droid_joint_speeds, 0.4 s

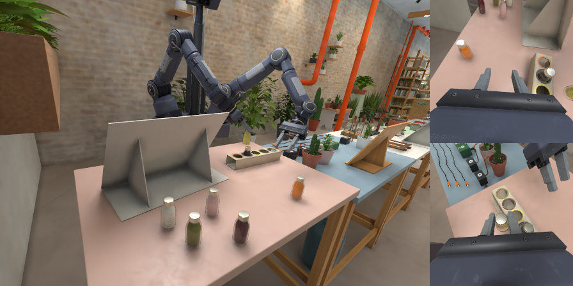R joints -50 58 -4 92 66 28 72, 336 301 156, -10 73 -68, 99 14 0, 27. L joints 54 34 10 90 40 53 58, 489 429 129, 54 -54 -64, -71 -71 -1, 46. Torso joints 584. Base. Camera 1294 115 403, -94 3 -33, 0 100 9

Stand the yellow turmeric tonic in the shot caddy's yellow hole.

[-0.14, 0.27, -0.17, -0.46, -0.05, -0.04, 0.46, 0.85, 0.00, 0.00, 0.00, 0.00, 0.00, 0.00, 0.00, 0.58, 0.000, 0.000, 0.000, 0.000]
